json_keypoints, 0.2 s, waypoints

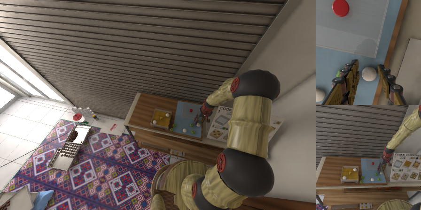R 518 -88 57, -1 0 -100, 18 -98 0, 39. Base. Camera 36 180 945, 56 9 -83, 15 -99 -1
{"arm": {"points": [519.5, -88.5, 176.8, 512.8, -59.3, 57.0, 523.5, -117.2, 56.7]}, "base": [0.0, 0.0, 0.000]}

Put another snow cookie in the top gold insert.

{"arm": {"points": [520.5, -88.5, 167.1, 514.0, -59.3, 47.2, 524.7, -117.2, 47.0]}, "base": [0.1, 0.1, 0.000]}
